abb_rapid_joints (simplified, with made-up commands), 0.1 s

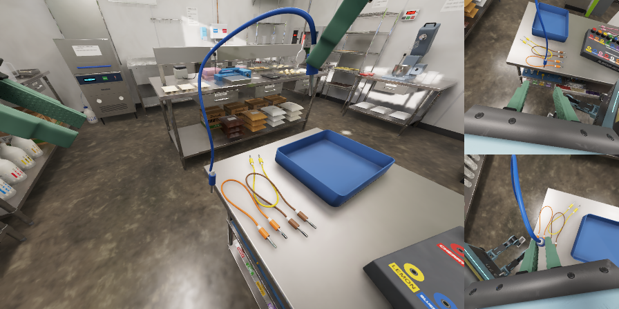R joints 158 34 -80 87 123 -98 5, 463 -118 1266, 19 33 -92, 86 -50 -1, 14. L joints 139 69 -61 122 123 -79 4, 391 208 1197, 33 -61 -72, -88 -48 0, 46. Torso joints 370. Base. Head 0 37. Camera 214 0 1286, 80 0 -60, 0 -100 0
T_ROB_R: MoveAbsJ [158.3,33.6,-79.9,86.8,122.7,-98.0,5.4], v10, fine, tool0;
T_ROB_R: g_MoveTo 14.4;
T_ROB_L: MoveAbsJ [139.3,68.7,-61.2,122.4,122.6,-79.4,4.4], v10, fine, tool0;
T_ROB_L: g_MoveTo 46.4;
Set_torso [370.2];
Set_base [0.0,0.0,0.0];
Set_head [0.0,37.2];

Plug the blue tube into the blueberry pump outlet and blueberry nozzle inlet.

T_ROB_R: MoveAbsJ [157.8,32.8,-79.0,87.1,122.9,-97.1,4.9], v80, fine, tool0;
T_ROB_R: g_MoveTo 0.1;
Set_head [-0.1,37.2];
